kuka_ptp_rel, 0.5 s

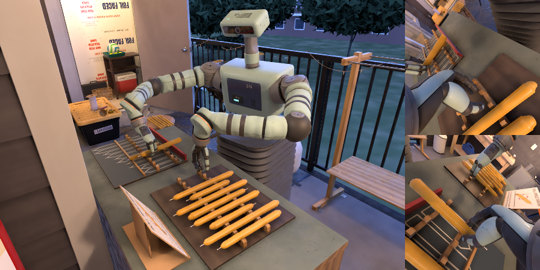R joints 82 48 -62 76 129 -89 -10, 561 -129 937, -12 -18 -98, 17 97 -20, 15, tips 13 24 104, 19 51 105, 4 52 105. L joints 82 49 -64 95 122 -94 -9, 497 109 923, 8 35 -93, 13 92 36, 27, tips 12 -19 104, 18 -59 105, 3 -59 105. Torso joints 218. Base. Camera 1080 711 1468, -63 -64 -44, -70 71 -4

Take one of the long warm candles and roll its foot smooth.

R: PTP_REL {A1 -0.91, A2 0.37, A3 1.27, A4 -8.63, A5 4.09, A6 -4.67, A7 -6.26}
R: GRIP(0.5)
R: SET_thumb({thumb_x 1.2, thumb_y 0.4, thumb_z -0.5})
L: PTP_REL {A1 1.23, A2 -0.66, A3 -0.58, A4 -6.59, A5 3.28, A6 -4.69, A7 -5.80}
